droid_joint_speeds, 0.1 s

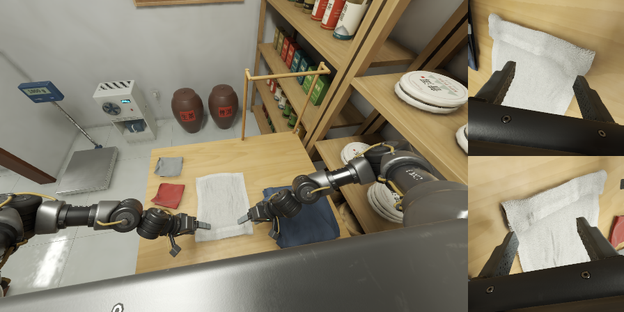R joints 55 39 -116 114 -18 -24 -44, 304 -99 890, 1 57 -82, -2 82 57, 78. L joints 52 40 -112 114 -20 -24 -46, 304 102 890, 1 -57 -82, 2 82 -57, 78. Torso joints 937. Base. Head -9 54. Camera 122 -10 1623, 58 -9 -81, -15 -99 0

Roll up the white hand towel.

[-0.03, 0.07, -0.05, -0.07, 0.22, 0.21, -0.84, 0.29, -0.07, 0.07, -0.05, -0.07, 0.25, 0.19, -0.83, 0.29, 0.000, 0.000, 0.000, 0.00, 0.00, 0.00]
